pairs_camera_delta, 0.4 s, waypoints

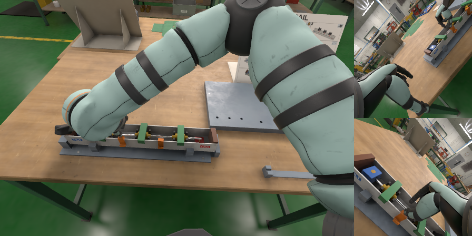R -163 35 487, -5 65 76, 4 -76 65, 7, tips 12 26 104, 13 54 106, 6 36 62. L -445 84 338, -5 65 76, -13 75 -65, 48, tips 13 2 104, 12 -80 105, 5 -36 62. Base. Head -18 42. Camera 463, 5 -65 -76

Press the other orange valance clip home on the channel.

R: position x=+2 y=-8 z=-10 rotation rx=+0.4 ry=+0.2 rz=-0.1 grip=+5 thumb thumb_x=+2 thumb_y=-5 thumb_z=+2 index index_x=+0 index_y=+0 index_z=+0 middle middle_x=+0 middle_y=+0 middle_z=-1 | L: position x=+0 y=-1 z=+0 rotation rx=+0.0 ry=-0.1 rz=+0.0 grip=-1 thumb thumb_x=+0 thumb_y=+0 thumb_z=+0 index index_x=+0 index_y=+0 index_z=-1 middle middle_x=+0 middle_y=+0 middle_z=-1 | base forward=+0 left=+0 turn_left=+0.0
